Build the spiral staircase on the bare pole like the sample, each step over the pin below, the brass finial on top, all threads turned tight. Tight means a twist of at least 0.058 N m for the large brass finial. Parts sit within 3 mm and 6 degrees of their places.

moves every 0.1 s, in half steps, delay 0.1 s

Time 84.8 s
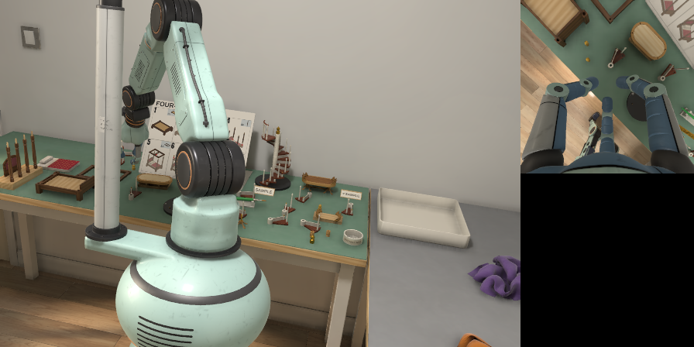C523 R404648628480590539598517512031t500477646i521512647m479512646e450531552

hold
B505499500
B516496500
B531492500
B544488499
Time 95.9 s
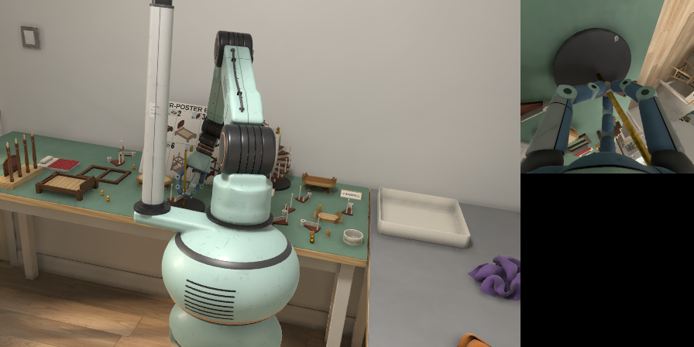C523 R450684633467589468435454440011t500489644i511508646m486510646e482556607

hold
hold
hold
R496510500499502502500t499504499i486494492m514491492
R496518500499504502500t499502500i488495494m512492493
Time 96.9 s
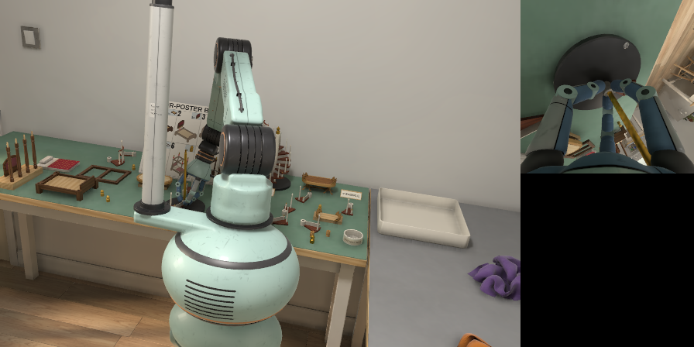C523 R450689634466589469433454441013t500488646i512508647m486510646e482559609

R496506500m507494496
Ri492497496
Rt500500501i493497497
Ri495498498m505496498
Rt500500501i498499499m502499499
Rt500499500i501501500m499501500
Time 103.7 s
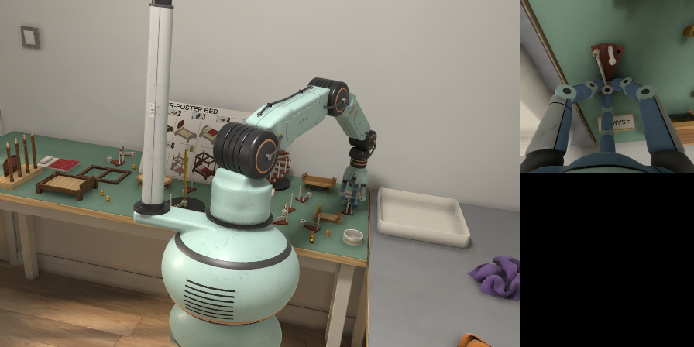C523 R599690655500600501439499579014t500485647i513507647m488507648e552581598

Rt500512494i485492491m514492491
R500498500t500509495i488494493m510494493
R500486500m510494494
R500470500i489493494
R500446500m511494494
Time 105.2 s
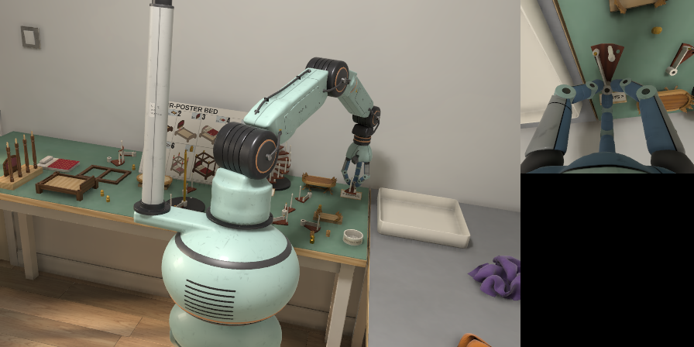C523 R595668655501600504438497578012t500486646i512507646m488506646e547561594

R395468485520498494500
R392468486520496494500
R392472486518496495500
R395472485514496498500
R395472485512496499500
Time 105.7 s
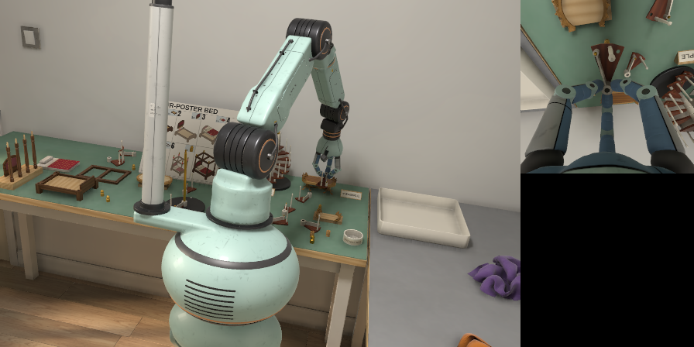C523 R565660652506597522435487575012t500486646i512507646m488506646e530536586

R396472488510496498500
R396472488508496497500
R394470487
R394470487503498499500i485490491
R393470489501496498500
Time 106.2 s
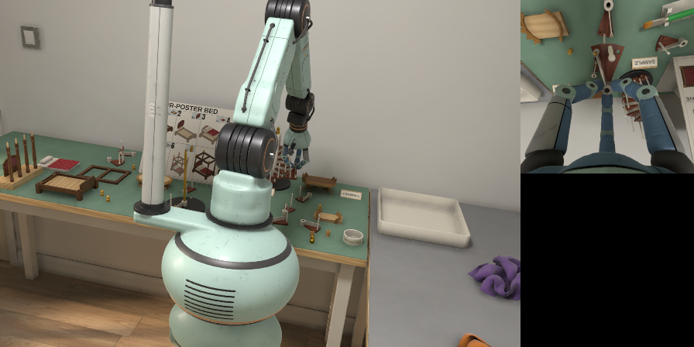C523 R536652649508595529433484572012t500486646i512507646m488506646e514524579

R397472491498496499500
R393472489496496500500
R396472488495496502500
R397470491492498503500
R395470490489498504500
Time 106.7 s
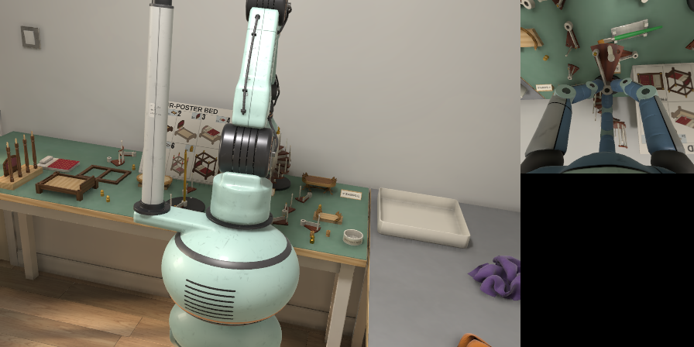C523 R507644646508596526430487570012t500486646i512507646m488506646e500518573

R397470491488496503500
R392470491485496504500
R392472491482496505500
R394472492480496504500
R394470492478496505500
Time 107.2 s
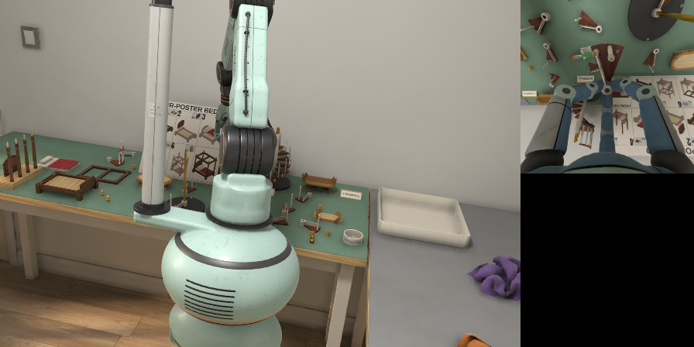C523 R478636643505599512428495569012t500486646i512507646m488506646e491517571

R396470493475496506500
R400472494474498508500
R440484497484498506500
R480496500
hold
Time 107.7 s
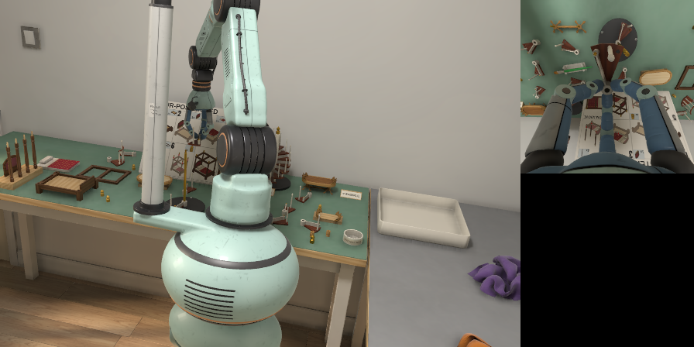C523 R458630641501600497427503568012t500486646i512507646m488506646e484520575

Rt501513493i485490490m513492492
hold
hold
R489506491
R476510480
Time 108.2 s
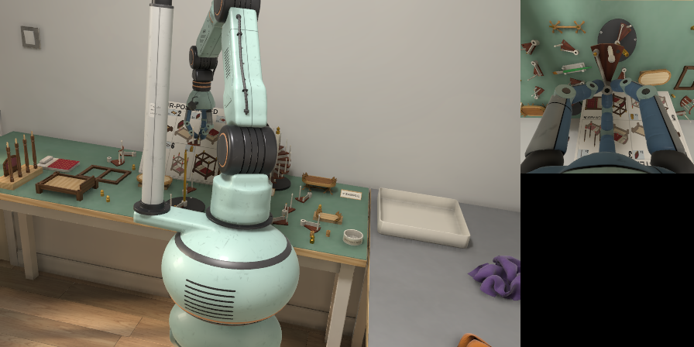C523 R458631641500600497427502568012t500486646i512507646m488506646e484520575

R469512475
R469512475499498502500
R470512478
R472512479
R481516483
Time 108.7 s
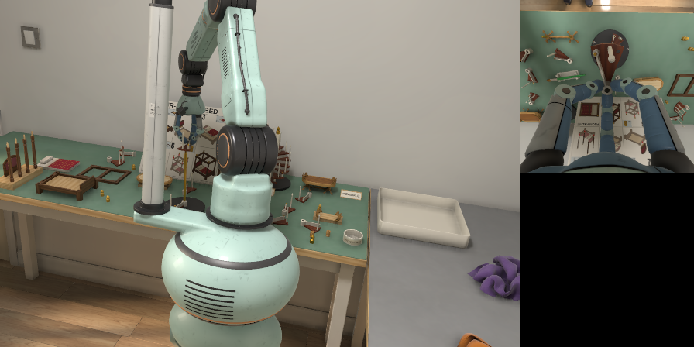C523 R449634634499600496426502567012t500486646i512507646m488506646e480520574

R491518491501500503500
R498518499
R500516500
R500516500
R500518500
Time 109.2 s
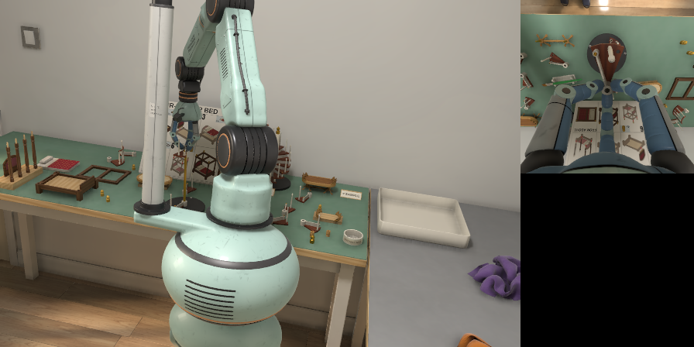C523 R448639633498600497426501567012t500486646i512507646m488506646e479521575

R500520500
R500524500501498498500
R500528500505496494500
R498530499510492487500
R496532498514486480500i485489490m512492493
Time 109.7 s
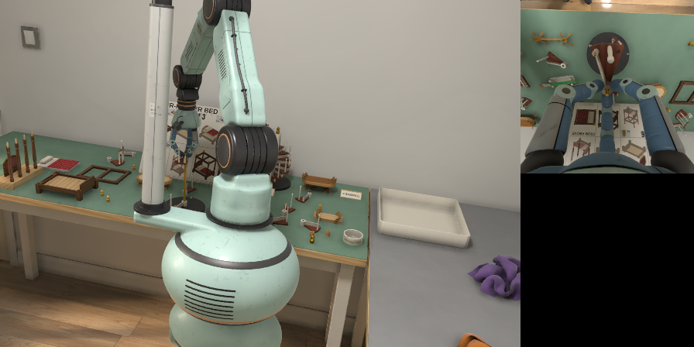C523 R448646633504600500424502565012t500486646i512507646m488506646e476524578

R496534498516482474500
R496534498519482473500
R497534497519482471500
R497534497518482471500
R496538498516484470500
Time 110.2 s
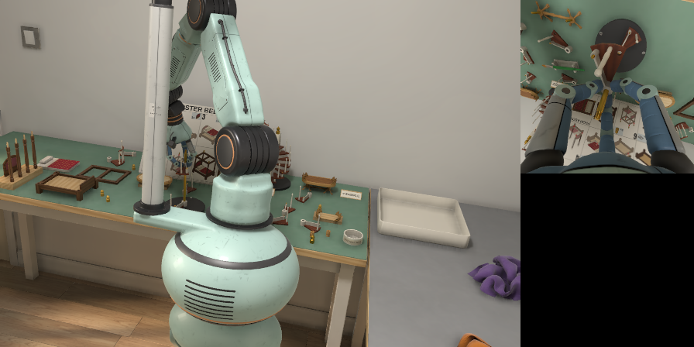C523 R447654633527595518416514553012t500485646i511506645m488506646e466528579

R498546499512488474500t501514493i487491492m514492492
R502556501508492482500
R504562502t501515493i488491494
R504564502
R504562502501504498500
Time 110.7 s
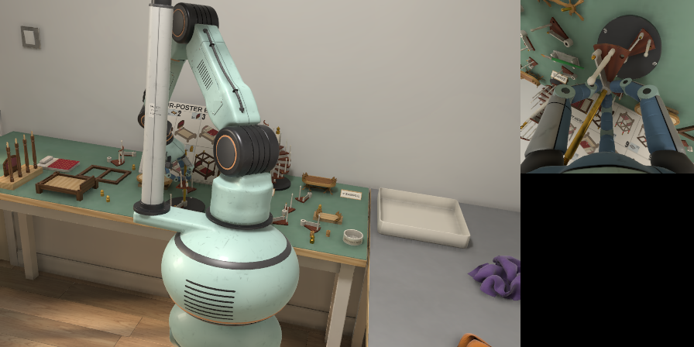C523 R447668632537589526415522548012t500484647i511506644m488506646e456538584

R503560503501510498500
R503560503500518500500
R503552503500524500500
R503534503500518500500
hold
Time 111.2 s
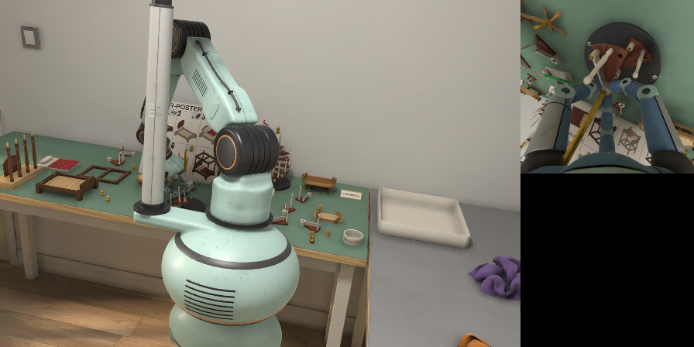C523 R447680633540589520423522560012t500484647i511506645m488506646e451549590

hold
Rt501516492i489491494m513492493
R504504502501504498500t501515492i490492495m511492494
R504510502501510498500t501513493i493493496m508494495
R505516504498514499500t501511494i495495498m506495496
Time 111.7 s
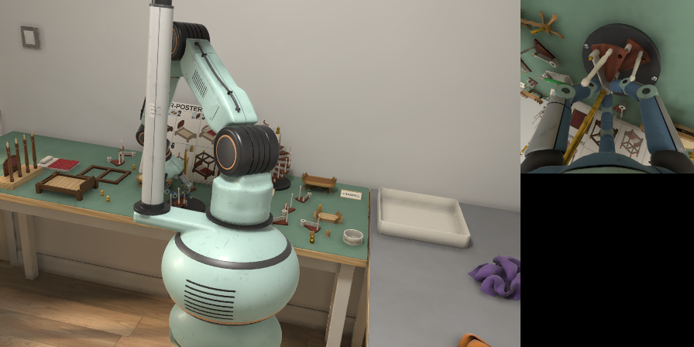C523 R447681633541589519425521562013t500484647i512506645m488506647e451549591

R505518502498512499500t500510495i496495499m505496497
R504516502t500509496i496496499m504497498
R502512501m503497498
R502508501t500508497i496496498
R502506501t500507497
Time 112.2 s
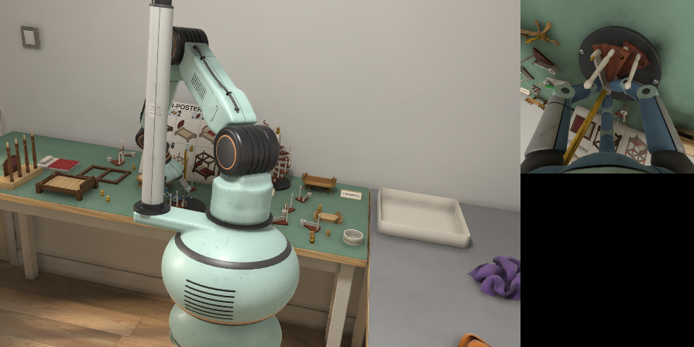C523 R447684633542589516428522566014t500484647i512507646m487506647e450553592

Ri497496499m503497498
Ri498497499
hold
Rt500505498i498498500m502498499
Rt500502499i499499500m501499500
Rt500499500i501500500m499501500
Rt500497500i503502500m497502500
Rt500497500
Ri503502501
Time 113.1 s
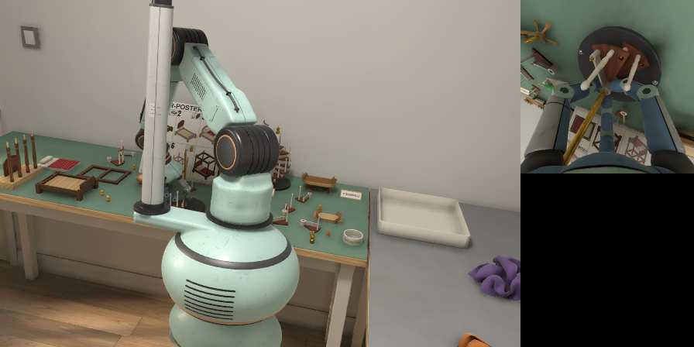C523 R447685633542589516428522566017t500481647i512507645m485508647e450553593

Ri503502501
R502502501i504502502
R502500501
R500488500i505502502
R498474499t500499500i505503502m498501500
R493458497i502501501
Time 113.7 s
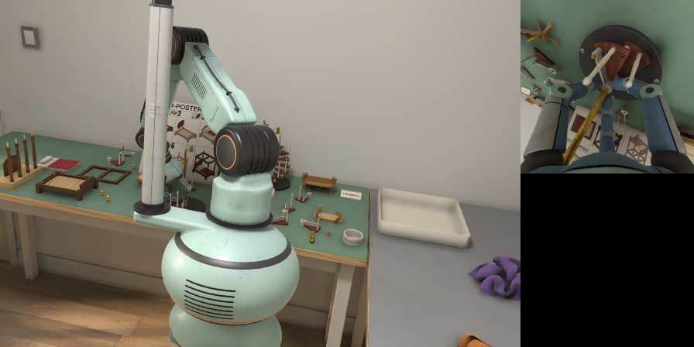C523 R447682633542589516428522566023t500479647i517509646m483509647e451551592

R485448493t500497500i503502500m496503500
R480442491
R481436494
R498426505502502505500i501501500
R521418521506506511500
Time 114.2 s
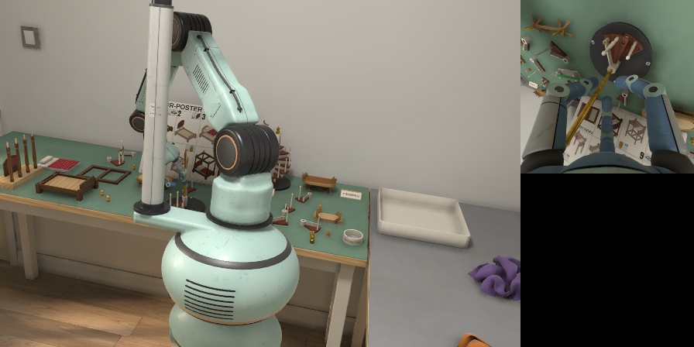C523 R443665632541590517428520567031t500477647i520511646m480511647e455539584

R549434542510512522500
R570464560514516533500
R579486568512520536500
R581496567509522535500
R585498565500524529500
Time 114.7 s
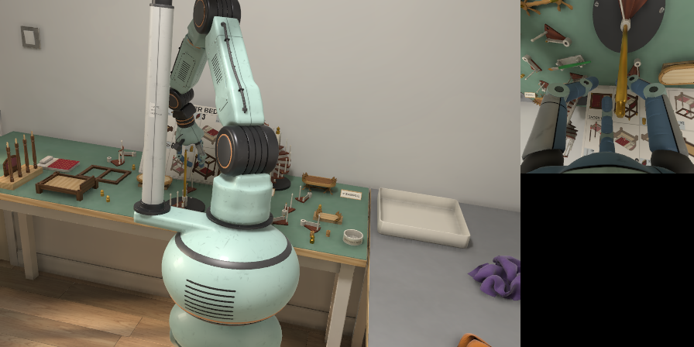C523 R461655647518596522438494578031t500476647i520511646m479511647e476529584

R587500561490526522500
R589500560481528513500
R592504555471528507500
R586518548465528500500
R581536543465528495500
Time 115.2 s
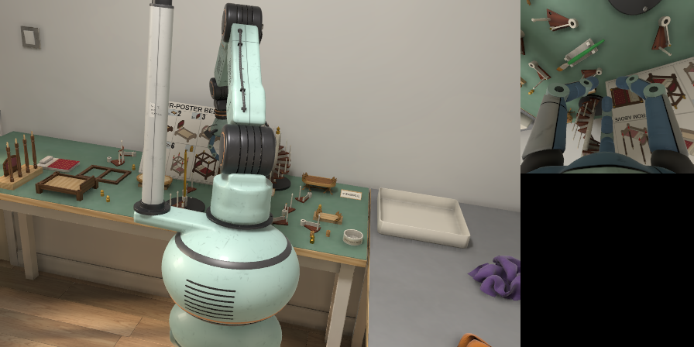C523 R485657662510600498461506592031t500476647i520511646m479511647e489539597

R559564531474520495500
R538582517485512495500
R516556507493504497500
R504518502
hold
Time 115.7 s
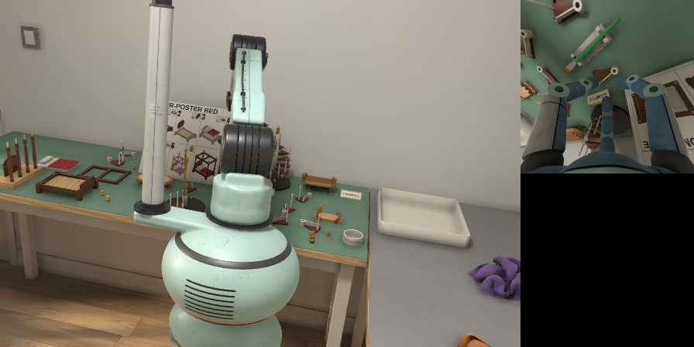C523 R495670666511598482471521593031t500476647i520511646m479511647e493556608

hold
R498526499502500501500
R498550499
R498558499502500501500
R500556500
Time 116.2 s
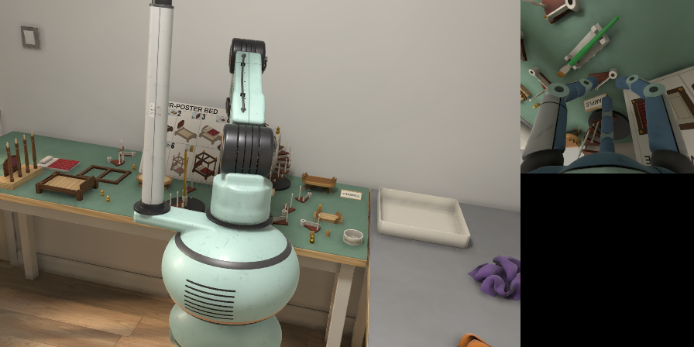C523 R494679666511598483471519594031t500476647i520511646m479511647e493561611

R500552500
R500544500
R500536500
R500524500
R500512500
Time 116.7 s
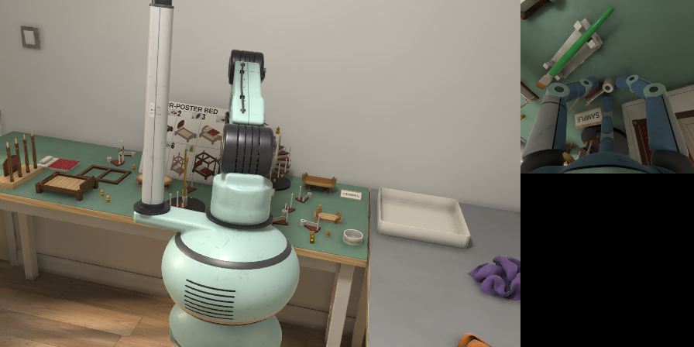C523 R494690666511598483471519594031t500476647i520511646m479511647e492569614

hold
hold
Rt500506500i496498500m505498500
hold
Rt500506500i496498500m505497500
Rt500506500i496498500m505497500
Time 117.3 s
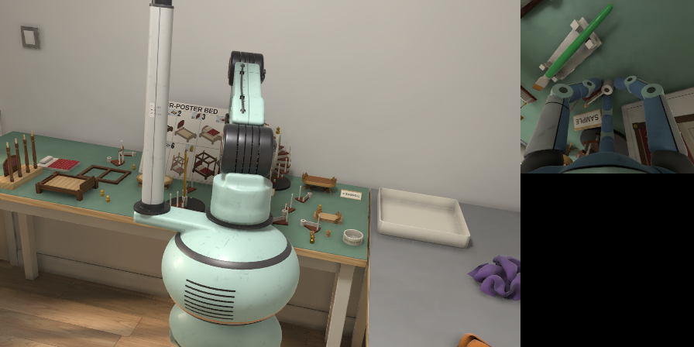C523 R494690666511598483471519594022t500482647i517510647m484510647e492569614

Rt500506500i496498500m505497500
Rt500506500i496498500m505497500
Rt500501499i498499500m501499499
R500502500t500506497i494496497m507496496
Rt500511494i488493493m513492492
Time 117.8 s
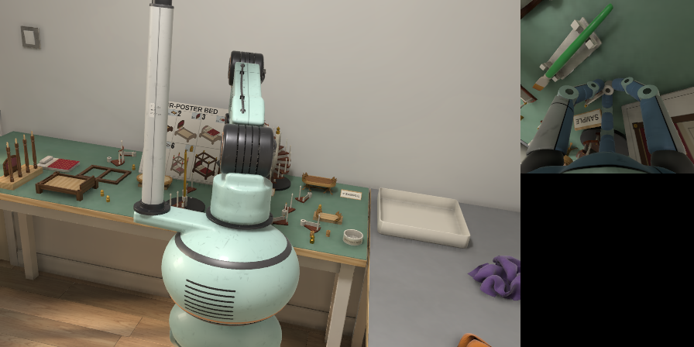C523 R494690666511598483471519594014t500486647i514508647m487508647e492569614

Rt500515492i483490489m518490489
R500498500i484491491
R500486500t500513493i485492491
R500470500t500512494m517489490
R500446500
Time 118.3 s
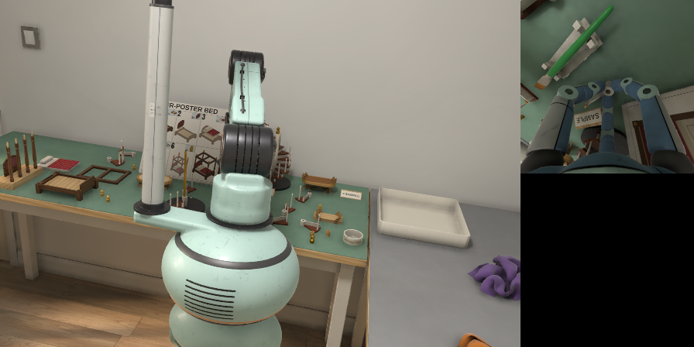C523 R494687666511598483471519594012t500488646i513507646m487508647e492566613

R500428500
R500420500
R500424500
R500454500
R500486500
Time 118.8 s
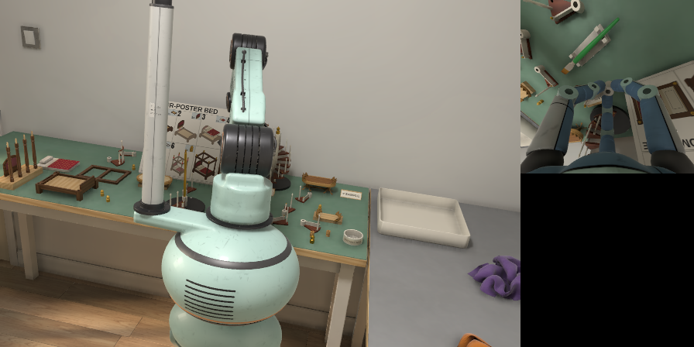C523 R495669665511598484471519594012t500488646i513507646m487508647e493554608

hold
hold
R475470478510516502500
R449438457520534505500
R439424446522540505500
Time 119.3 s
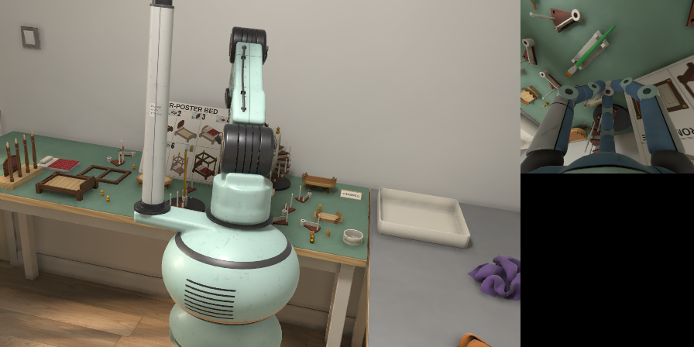C523 R489663662508599490482511598012t500488646i513507646m487508647e491545601

R441428447519540506500
R442428450515540507500
R442430450510538507500i485493492m518489489
R440428449507540508500
R441428451502540505500
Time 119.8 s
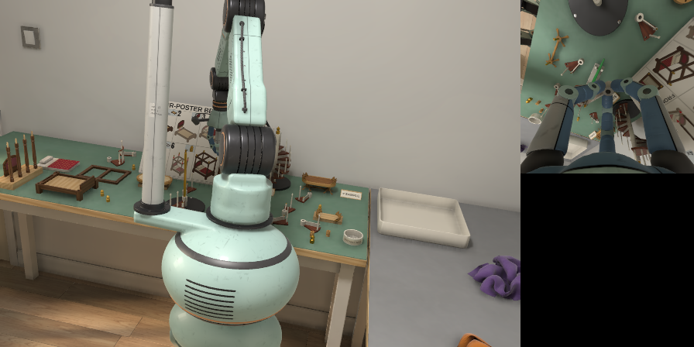C523 R472643648500600503519497598012t500488646i513508646m487508647e488524582

R441426451494540504500
R440430453488540503500
R438432452482540501500
R440444453477538498500
R449492462477534498500
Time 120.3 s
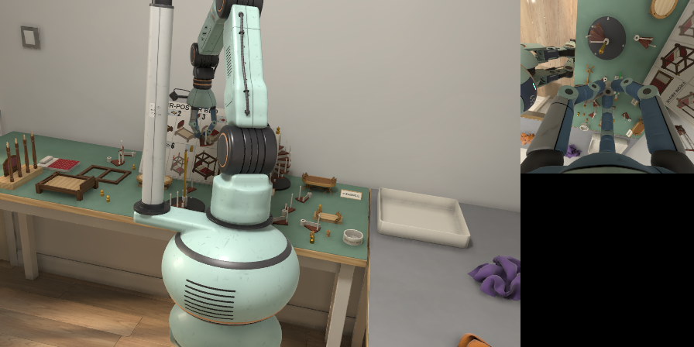C523 R456625634499600492554508584012t500488646i512508646m487507647e484517570

R460540471481526498500
R478540486490514498500
hold
hold
hold
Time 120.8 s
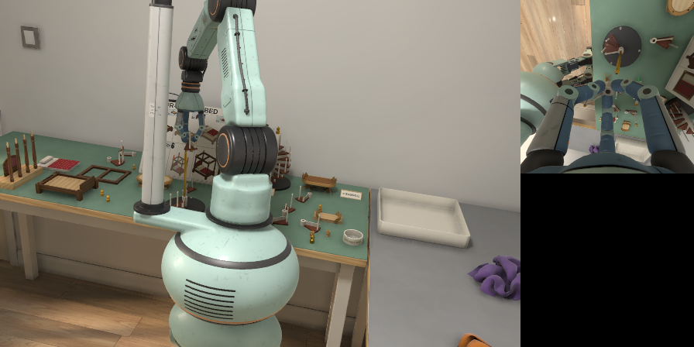C523 R450630630498599484564514575012t500488646i512508646m487507647e481520574

R496514509
R491528516501498503500
R492530514
R494524508
R497518503
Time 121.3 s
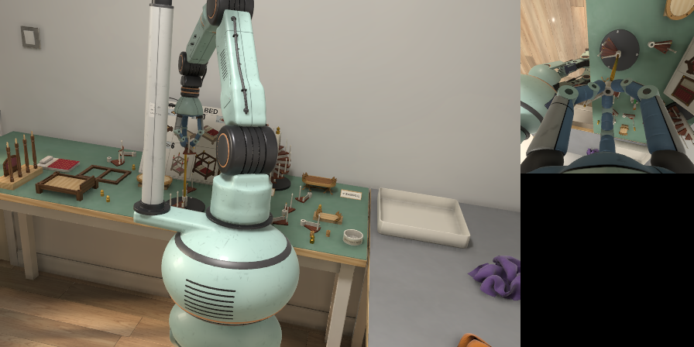C523 R448636633497599484564514576012t500488646i512508646m487507647e479523578

R500518500
R500516500
R500516500
R500516500
R503520499
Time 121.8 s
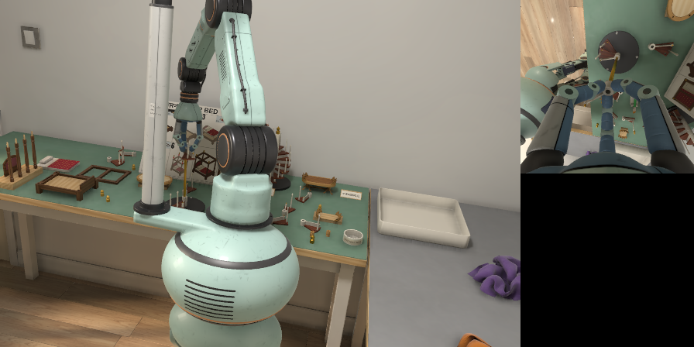C523 R448640633497599484564514576012t500488646i513508646m487507647e478525580

R503526499
R502532501497498497500
R501538503489492491500t499512494i484494491
R498542504481486483500
R498544504478484481500
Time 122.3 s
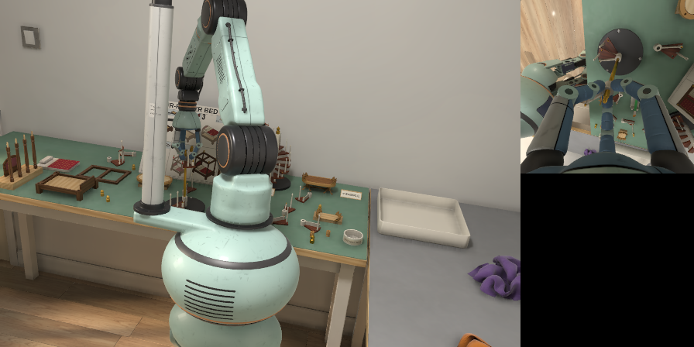C523 R448649633505597477560516578012t500488646i513507645m487507647e474533588

R498546504478484481500
R498546504478486481500t499512494i485495493m518490489
R500548504481488485500
R501556503487492490500
R502562501t499513493i487495494m520492487
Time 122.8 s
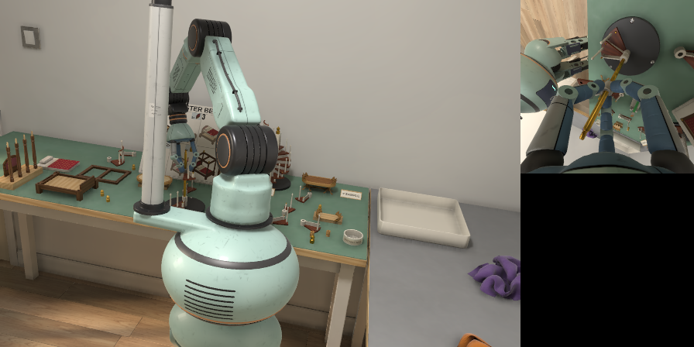C523 R447661633521590461554522581012t500487647i511507644m485506647e465550599

R504562500498504499500
R504558500500510500500t499513493i488495495m521492487
R504554502498518499500
R505546502498524499500
R504534502500518500500
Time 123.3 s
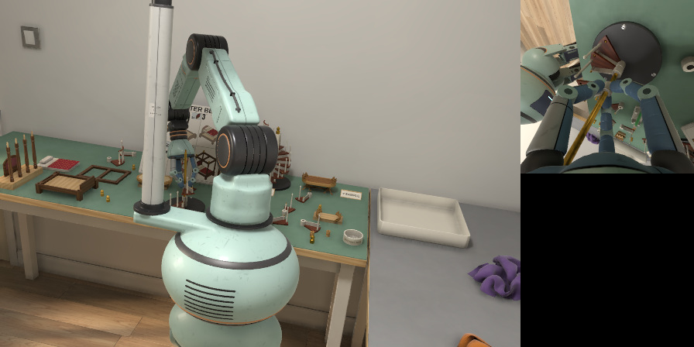C523 R447675634516589458563523574012t500487647i511507644m486506647e465559604

hold
Rt499514493i489496495
Rt499514493m522492487
Rt499512494i491496496m520493488
R503510499498496499500t499510495i494497498m518495490
